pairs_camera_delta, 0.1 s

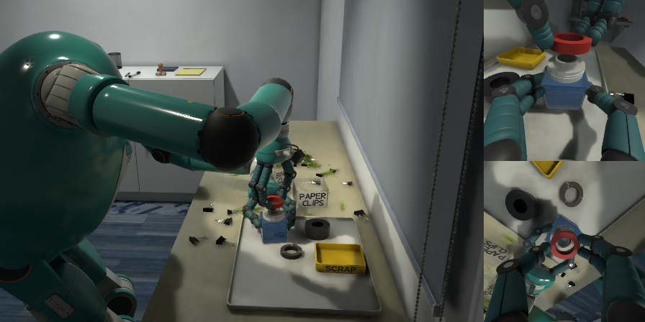R 72 82 1053, 1 94 35, -74 24 -63, 39, tips 0 -29 145, 12 27 146, -12 28 146. L 73 143 1092, 11 58 -81, -99 5 -10, 51, tips 0 35 145, 12 -33 146, -12 -33 146. Base. Camera 558, -2 -94 -35

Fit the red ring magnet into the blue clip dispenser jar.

R: position x=+0 y=+7 z=+4 rotation rx=+0.1 ry=+0.1 rz=-0.1 grip=-14 thumb thumb_x=+0 thumb_y=+10 thumb_z=-2 index index_x=+0 index_y=-7 index_z=-1 middle middle_x=+0 middle_y=-9 middle_z=-2 | L: position x=+0 y=+0 z=+0 grip=-15 thumb thumb_x=+0 thumb_y=-36 thumb_z=-14 index index_x=+0 index_y=+28 index_z=-8 middle middle_x=+0 middle_y=+28 middle_z=-8
